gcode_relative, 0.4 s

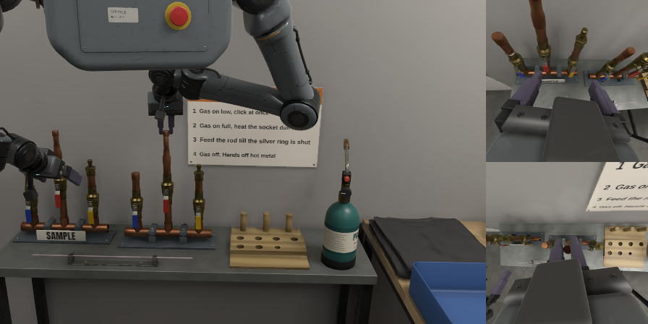R 373 -129 1129, 50 -10 -86, -19 -98 0, 18. L 375 171 1006, 67 -42 -62, -53 -85 0, 94. Base. Camera -934 153 1472, 88 -36 -32, -37 -93 3

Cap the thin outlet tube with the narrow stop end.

T1 G91 G1 X-1.8 Y-2.0 Z-17.2 A0.0 B0.0 C0.0 S0.0
